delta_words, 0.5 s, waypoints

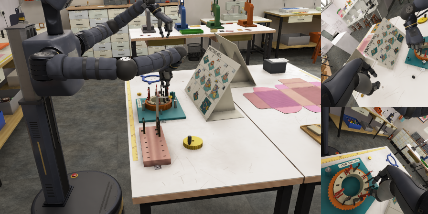R 8 521 1409, 0 100 2, -55 -1 83, 5, tips 15 33 124, 16 61 126, 7 44 72, -10 41 63, -21 39 58. L 17 311 1698, 0 100 0, -89 0 46, 5, tips 16 -32 124, 16 -61 125, 6 -44 74, -9 -40 65, -21 -39 59. Base. Camera 629, -1 41 91, 100 3 0

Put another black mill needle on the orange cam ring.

R left 8 up 54 near 26 cw 2t500499500i500501501m499499502r500499503l501500501 L right 0 close 1t500500500i500500499m500500500r500500500l501500500 B500500500
